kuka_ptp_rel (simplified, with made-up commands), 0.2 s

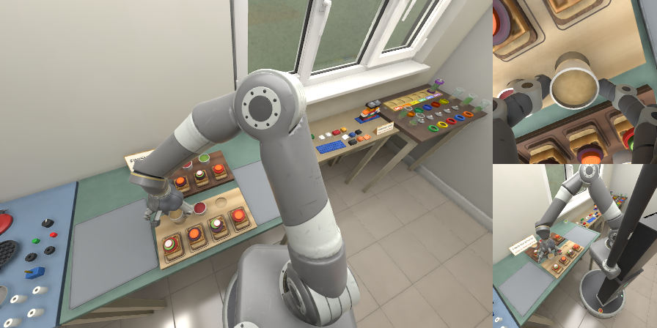R joints -24 36 47 112 -50 52 -8, 297 453 79, 1 5 -100, 7 100 5, 50, tips 0 -38 176, 30 103 172, 0 35 178, -30 103 173. Torso joints 767. Base. Camera 15 160 778, 61 2 -79, 4 -100 0

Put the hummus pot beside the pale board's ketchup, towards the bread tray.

PTP_REL {A1 -0.59, A2 0.59, A3 -0.56, A4 0.05, A5 -0.45, A6 -0.66, A7 0.80}
GRIP(35.2)
